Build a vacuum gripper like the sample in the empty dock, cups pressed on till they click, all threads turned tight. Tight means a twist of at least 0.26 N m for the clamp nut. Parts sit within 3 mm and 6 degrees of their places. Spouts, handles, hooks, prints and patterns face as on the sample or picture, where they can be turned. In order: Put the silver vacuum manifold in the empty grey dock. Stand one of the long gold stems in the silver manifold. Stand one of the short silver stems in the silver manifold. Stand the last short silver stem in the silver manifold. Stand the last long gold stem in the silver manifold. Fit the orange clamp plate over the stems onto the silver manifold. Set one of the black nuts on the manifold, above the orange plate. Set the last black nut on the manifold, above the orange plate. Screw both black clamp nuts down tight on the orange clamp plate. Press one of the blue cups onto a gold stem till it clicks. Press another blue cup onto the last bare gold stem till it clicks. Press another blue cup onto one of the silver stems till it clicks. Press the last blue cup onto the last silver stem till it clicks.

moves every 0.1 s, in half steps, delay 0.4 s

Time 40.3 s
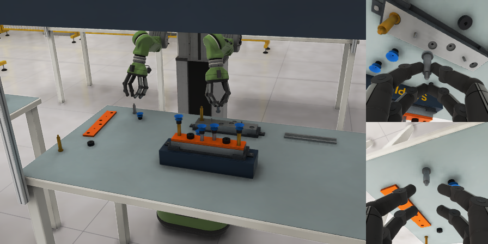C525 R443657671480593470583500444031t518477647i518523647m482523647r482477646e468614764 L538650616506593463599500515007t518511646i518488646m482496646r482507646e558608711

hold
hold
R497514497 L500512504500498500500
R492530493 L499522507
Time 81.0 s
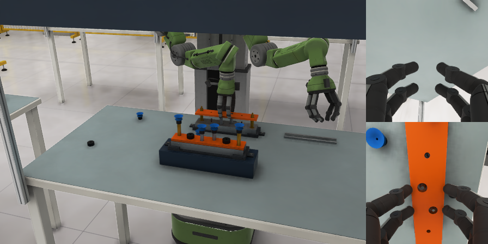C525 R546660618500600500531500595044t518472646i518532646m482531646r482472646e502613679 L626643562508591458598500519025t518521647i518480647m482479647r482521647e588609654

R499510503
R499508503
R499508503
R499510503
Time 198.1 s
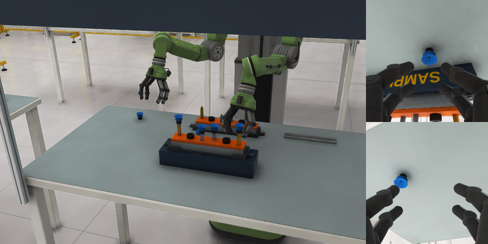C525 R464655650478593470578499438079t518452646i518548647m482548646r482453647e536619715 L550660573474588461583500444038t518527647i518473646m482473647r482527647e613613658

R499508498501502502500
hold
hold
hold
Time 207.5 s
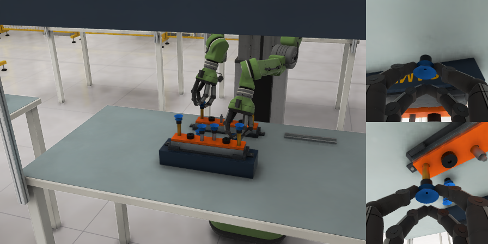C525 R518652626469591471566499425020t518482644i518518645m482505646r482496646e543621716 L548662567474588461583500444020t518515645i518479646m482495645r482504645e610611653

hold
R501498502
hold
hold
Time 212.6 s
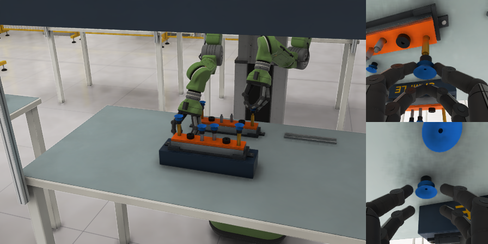C525 R501672587475589463583500445039t518473646i518527647m482527646r482473647e535616686 L570648604474588461583500445020t518515645i518479646m482495645r482504645e632622683

hold
L501500502
L501504502
L501508502
L501510502
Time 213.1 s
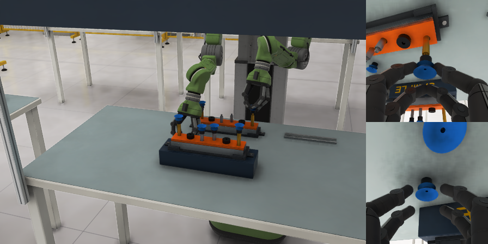C525 R501672587475589462583500445039t518473646i518527647m482527646r482473647e535616686 L570648604474588461583500445020t518515645i518479646m482495645r482504645e632622683

L503510501
L503510501
L501510502
L501512502
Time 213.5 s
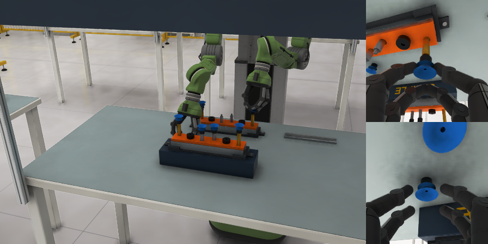C525 R501673587475589462583500445039t518473646i518527647m482527646r482473647e535616686 L570650604474588461583500445020t518515645i518479646m482495645r482504645e632622683

L502516504
L502520504
L502522504
L503522501
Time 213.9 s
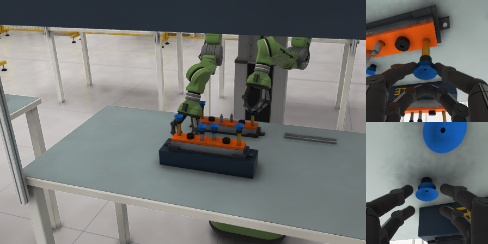C525 R501672587475589462583500445039t518473646i518527647m482527646r482473647e535616686 L570651604474588461583500445020t518515645i518479645m482495645r482504645e633622684

L503520503t500470483i500543476m500539470
L503512503
L502506504
L502506504
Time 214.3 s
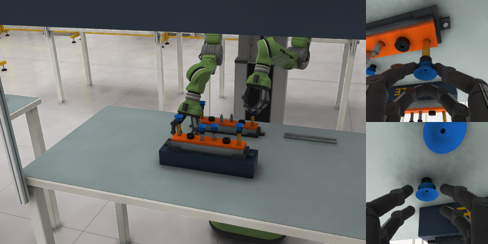C525 R501672587475589462583500445039t518473646i518527647m482527646r482473647e535616686 L569651604474588460583500445020t518515645i518480645m482495645r482504645e633622684

hold
L503506503
hold
L501498502
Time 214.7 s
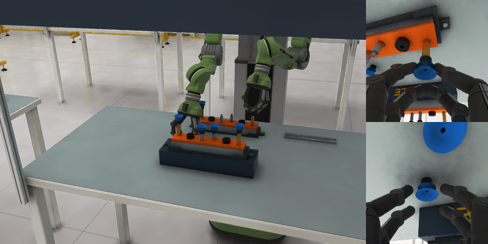C525 R501673587475589462583500445039t518473646i518527647m482527646r482473647e535616686 L569651604474588461583500445020t518515645i518479645m482495645r482504645e632622684

hold
hold
L501500502
hold
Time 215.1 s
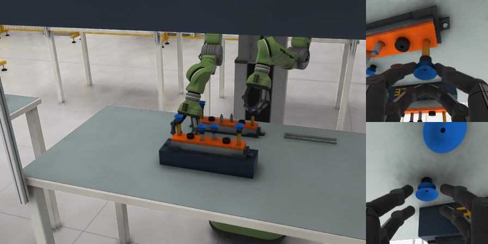C525 R501672587475589462583500445039t518473646i518527647m482527646r482473647e535616686 L570651604474588461583500445020t518515645i518479645m482495645r482504645e633622684

R501498502 L501498502i500544474
L501498502m500538470r500462469
Lm500537470r500463469
hold
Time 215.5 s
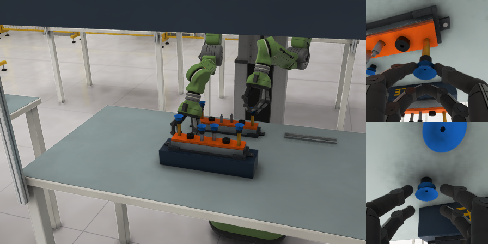C525 R501672587475589462583500445039t518473646i518527647m482527646r482473647e535616686 L569651604474588461583500445020t518515645i518479645m482495645r482504645e632622684

Lm500536470r500464469
Rt500504500i500495500m500496500r500505500 Lt500482492i500527489m500521486r500479486
Lt500498499i500503499m500499499r500501499
Rt500504500i500495500m500496500r500505500 Lt500501500i500499500m500495501r500505501
Rt500504500i500495500m500496500r500505500 Lt500501500i500499500m500494501r500506501
Rt500504500i500495500m500496500r500505500 Lt500501500i500499500m500494501r500505501
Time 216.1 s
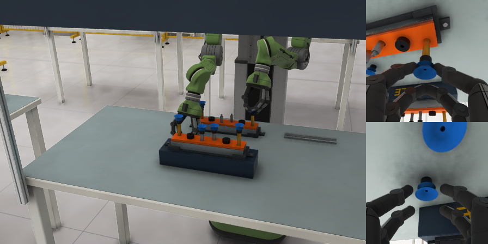C525 R501672587475589462583500445038t518473646i518527647m482527646r482473647e535616686 L569651604474588461583500445020t518515645i518479645m482495644r482504644e632622684

Rt500504500i500495500m500496500r500505500 Lt500502500i500499500m500496500r500504500
Rt500499500i500500499m500496500r500505500 Lt500509500i500492500m500488501r500512501
Ri500501500m500496500r500505500 Lt500513500i500489500m500483501r500518501
Rm500496500r500505500 Lt500509500i500492500r500516501
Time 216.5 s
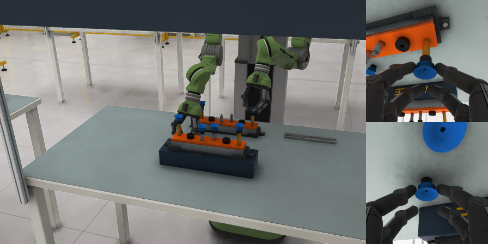C525 R501672587475589462583500445027t518478646i518521647m482522646r482479647e535616686 L570651604474588461583500445025t518518646i518476646m482490645r482509645e632622684

Rm500496500r500505500 Lt501502501i500497501
Rm500496500r500505500 Li500502500
Rm500496500r500505500 Li500503500r500501500
Rm500496500r500505500 Li500504500
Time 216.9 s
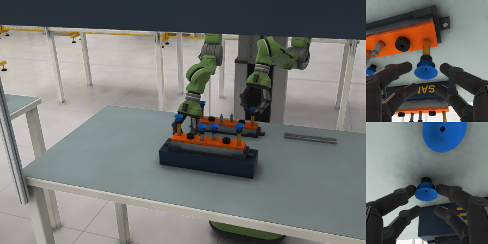C525 R501672587475589462583500445027t518478646i518521647m482518646r482485647e535616686 L569651604474588461583500445044t518528646i518469646m482477646r482523646e632622684

Rm500496500r500505500 Li500503500
Rm500496500r500505500 Lm500501500
Rm500495500 Lr500499500
Rm500495500 Li500501500
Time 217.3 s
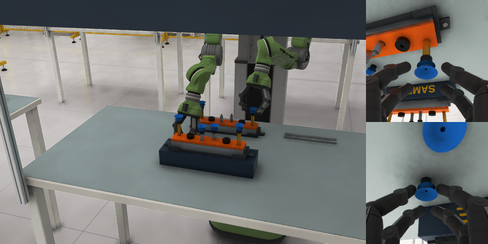C525 R501672587475589462583500445028t518478646i518521647m482513646r482490647e535616686 L569651604474588461583500445043t519528647i518469646m482471646r482529646e632622684

Rm500495500
Rt500505499i500492498m500493497r500509496
Rt500518494i500473489m500476486r500526485
Rt500501500i500498500m500497499r500504499
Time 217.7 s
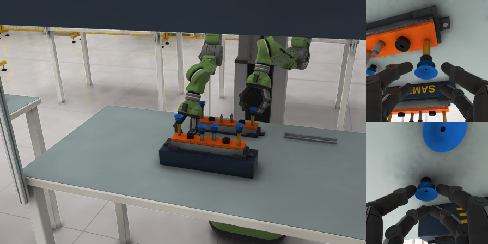C525 R501672587475589462583500445028t518478646i518521647m482509647r482495647e535616686 L569651604474588461583500445041t519528647i518471646m482472646r482529646e632622684

Rt500512496i500482493m500480490r500520489
Rt500524489i500466482m500465477r500535475
Rt501532482i500457472m500456465r500543463
R501492502r500543464 L504496505
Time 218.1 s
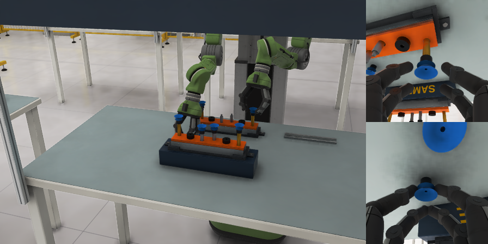C525 R501672587475589462583500445022t518480646i518518646m482507646r482496647e535616686 L569651604474588461583500445040t519528647i518472646m482472646r482528646e632622684

R501476502t500531483i500457473 L507488510
R507458506i500457472 L513474514
R521442512 L524456518
R542436525500498500500 L535452508500496500500
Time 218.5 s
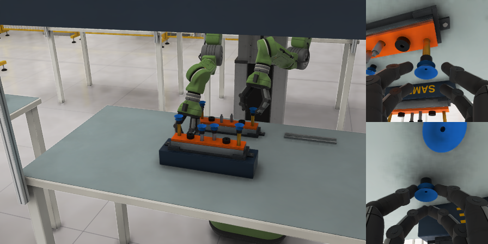C525 R501672587475589463583500445020t519481645i518517646m482505646r482496646e535616686 L570651604474588461583500445040t519528647i518472646m482472646r482528646e632622684

R569440539500494500500 L549462486502492499500
R588448552501492502500 L565476464502490499500
R598456556501492502500 L578490444502488499500
R601462557500492500500 L584498433503484497500
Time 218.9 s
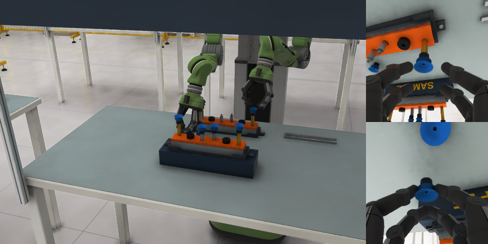C525 R504663589475589462583500445020t518482645i518518646m482505646r482496646e536616687 L573644606474588461583500445040t519528647i518472646m482472646r482528646e634622685

R602466559502492499500 L585504430503484497500
R597468559502492499500 L585506430501484497500
R594474556502494499500 L584510433501484497500
R582484548502494499500 L576510441501486497500
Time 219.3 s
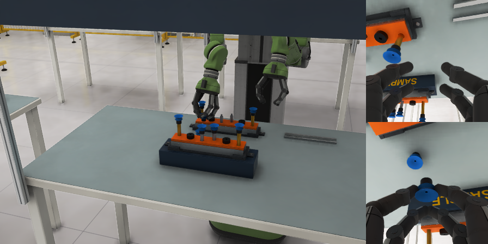C525 R522652599477589460586500449020t518482645i518518646m482505646r482496646e541619696 L588640597477589460588501452040t519528647i518472646m482472646r482528646e634621683

R561496536500494500500 L562510452501488497500
R539508524 L545508464502490499500
R519516513 L528504479
R504516505 L516502491
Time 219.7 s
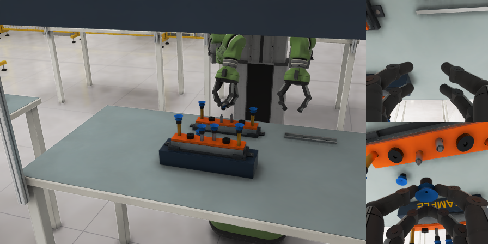C525 R543646611479589460589500454020t518482645i518518646m482505646r482496646e545620706 L606642582483590460592500462040t519528647i518472646m482472646r482528646e633620676

L505500497499498498500
hold
hold
hold
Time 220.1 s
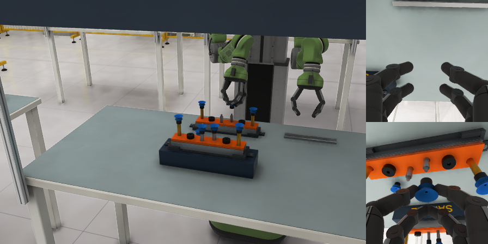C525 R550648615479589459590501456020t518482645i518518646m482505646r482496646e546620710 L615644575485591460594501467040t519528647i518472646m482472646r482528646e634619670

L499498503
R499500503
R497500503 L496498502
hold
L497498503
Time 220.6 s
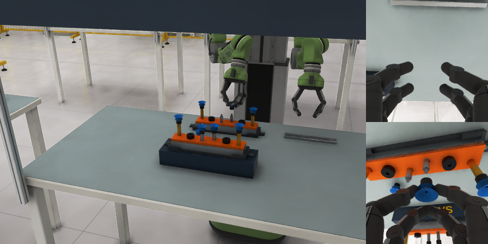C525 R550649615479589459590500456020t518482645i518518646m482505646r482496646e546621711 L615644575486591460595500468040t519528647i518472646m482472646r482528646e634619669

hold
hold
R501510502
R501520502
R501520502
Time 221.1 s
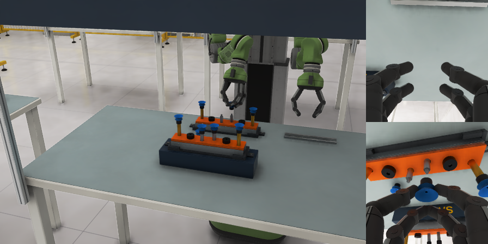C525 R549649615480589459590500456020t518482645i518518646m482505646r482496646e546621711 L614644575486591460595500468040t519528647i518472646m482472646r482528646e634619669

R501514502499500498500
R501508502
hold
hold
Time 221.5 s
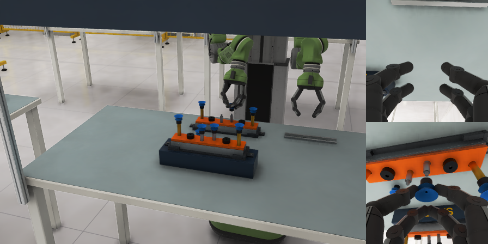C525 R550651615479589459590500456020t518482645i518518646m482505646r482496646e546621711 L614644575486591460595500468040t519528647i518472646m482472646r482528646e634619669

hold
R499500503
hold
R499504503
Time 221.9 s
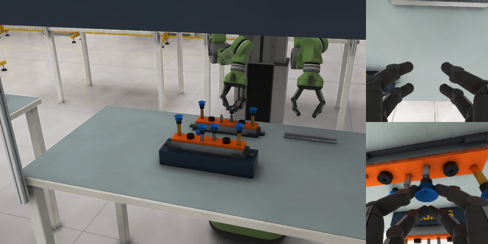C525 R550653615480589459590500456020t518482645i518518646m482505646r482496646e546621712 L614644575486591460595500468040t519528647i518472646m482472646r482528646e634619669

R499506503
R499508503
R499508503
R501508502
R501508502
R499508503
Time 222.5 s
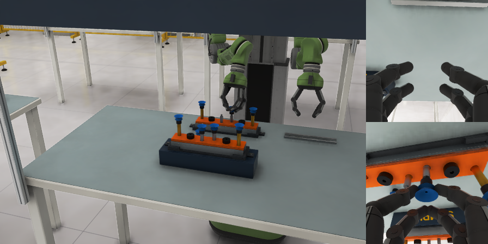C525 R550654615480589459590500456020t518482645i518518646m482505646r482496646e546622712 L614644575486591460595500468040t519528647i518472646m482472646r482528646e634619669

R500510504
R500514504
R499518503
R499520503
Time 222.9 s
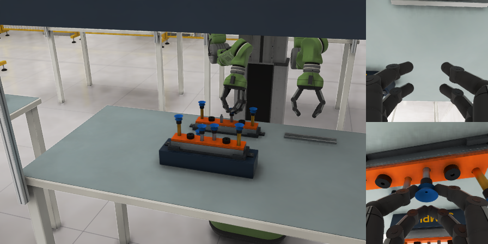C525 R550656615480589459590500456020t518482645i518518646m482505646r482496646e546622713 L614644575486591460595500468040t519528647i518472646m482472646r482528646e634619669

R498522505
R498522505
hold
R499512503
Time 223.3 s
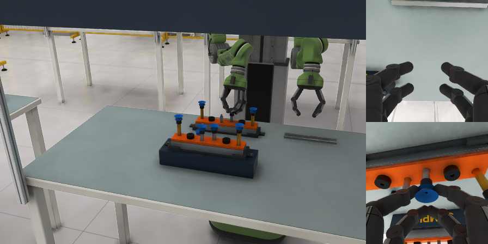C525 R550656615480589458590499456019t518482645i518517645m482505646r482496646e546622713 L615644575486591460595500468040t519528647i518472646m482472646r482528646e634619669

R499506503
R499506503
hold
hold
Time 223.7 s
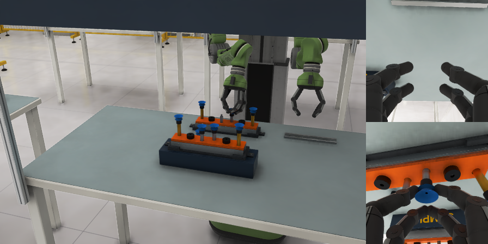C525 R550657615480589458590499456019t517482645i518517645m482505646r482496646e546622713 L615644575486591460595500468040t519528647i518472646m482472646r482528646e634619669

hold
R501498502
hold
hold
